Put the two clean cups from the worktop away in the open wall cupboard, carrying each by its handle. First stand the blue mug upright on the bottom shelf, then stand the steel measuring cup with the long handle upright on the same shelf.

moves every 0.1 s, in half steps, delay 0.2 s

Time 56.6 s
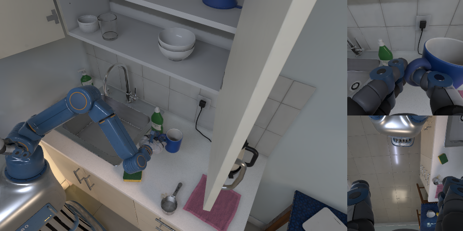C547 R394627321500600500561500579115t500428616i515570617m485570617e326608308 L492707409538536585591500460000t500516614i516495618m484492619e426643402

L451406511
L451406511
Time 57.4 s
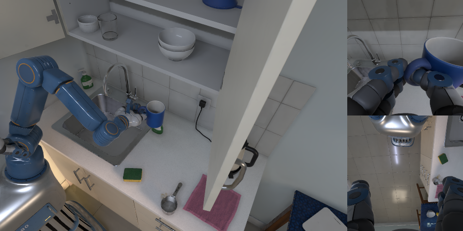C547 R394627321500600500561500579115t500428616i515570617m485570617e326608308 L470667414537536585592500460000t500516614i516495618m485492619e393615405

L450408509
L451408511
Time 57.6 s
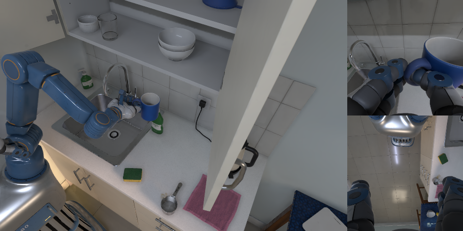C547 R394627321500600500561500579115t500428616i515570617m485570617e326608308 L465657415537536585592500460000t500516614i516495617m485492619e383611405

L451406511499498498500e427486490
L452406514499496498500i495508496m503515491
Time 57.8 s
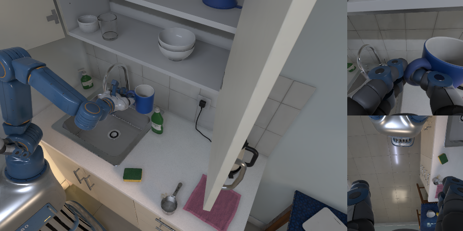C547 R394627321500600500561500579115t500428616i515570617m485570617e326608308 L458645416537536585592501460000t500516614i516495617m485492619e370608404

L452408521502496499500
L455410528502496499500
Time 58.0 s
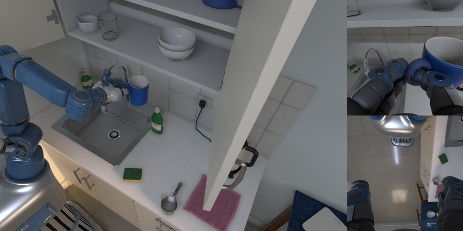C547 R394627321500600500561500579115t500428616i515570617m485570617e326608308 L454637417537536586592500461000t500516614i516495618m485492619e366607403

L457410534499494498500
L462416545499492498500
